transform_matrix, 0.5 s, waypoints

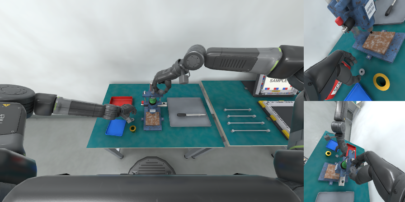R 430 -48 1058, 0 0 -100, 32 95 0, 18, tips 16 31 124, 24 63 126, 5 64 125, -10 42 56, -22 41 51. L 420 145 811, 0 0 -100, -87 50 0, 41, tips 15 -19 125, 24 -75 125, 6 -75 125, -10 -40 66, -21 -39 59. Base. Head 0 52. Camera 70 0 1443, 61 0 -79, 0 -100 0
right matrix: -0.948 0.318 -0.003 0.430 0.318 0.948 0.001 -0.048 0.004 0.000 -1.000 1.058; gripper: 0.018; thumb: 0.016 0.031 0.124; index: 0.024 0.063 0.126; middle: 0.005 0.064 0.125; ring: -0.010 0.042 0.056; little: -0.022 0.041 0.051
left matrix: -0.497 -0.868 -0.005 0.420 -0.868 0.497 -0.002 0.145 0.004 0.003 -1.000 0.811; gripper: 0.041; thumb: 0.015 -0.019 0.125; index: 0.024 -0.075 0.125; middle: 0.006 -0.075 0.125; ring: -0.010 -0.040 0.066; little: -0.021 -0.039 0.059
base: 0.000 0.000 0.000
head: -0.001 0.908

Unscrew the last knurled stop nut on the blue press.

right matrix: -0.770 -0.638 -0.002 0.430 -0.638 0.770 0.001 -0.048 0.001 0.002 -1.000 1.058; gripper: 0.003; thumb: 0.017 0.058 0.112; index: 0.022 0.049 0.120; middle: 0.006 0.050 0.119; ring: -0.010 0.043 0.056; little: -0.021 0.040 0.052
left matrix: -0.491 -0.871 -0.002 0.420 -0.871 0.491 -0.003 0.146 0.004 0.000 -1.000 0.812; thumb: 0.015 -0.020 0.125; index: 0.024 -0.074 0.125; ring: -0.010 -0.040 0.065; little: -0.021 -0.039 0.058
